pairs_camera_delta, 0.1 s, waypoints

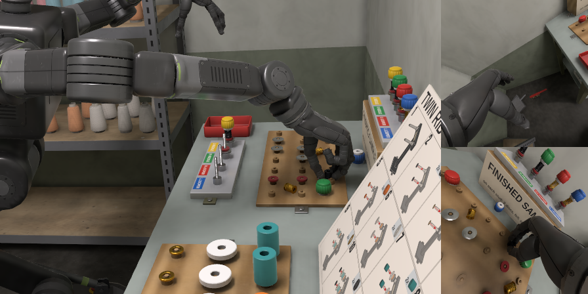R 206 48 1093, 11 92 39, 99 -14 6, 11, tips 15 33 124, 24 58 126, 6 59 126, -10 40 66, -21 39 60. L -56 -315 1563, 7 92 39, -99 11 -8, 96, tips 15 12 123, 21 -106 124, 4 -106 125, -13 -107 122, -28 -104 102. Base. Camera 508, -7 -92 -39

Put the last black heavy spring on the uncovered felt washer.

R: position x=+0 y=+0 z=-1 rotation rx=+0.0 ry=-0.5 rz=-0.2 grip=-11 thumb thumb_x=+0 thumb_y=+2 thumb_z=+0 index index_x=+0 index_y=-3 index_z=+0 middle middle_x=+0 middle_y=-2 middle_z=-1 ring ring_x=+1 ring_y=+0 ring_z=+0 little little_x=+0 little_y=+0 little_z=+0 | L: position x=+0 y=+1 z=+1 | base forward=+0 left=+0 turn_left=+0.0
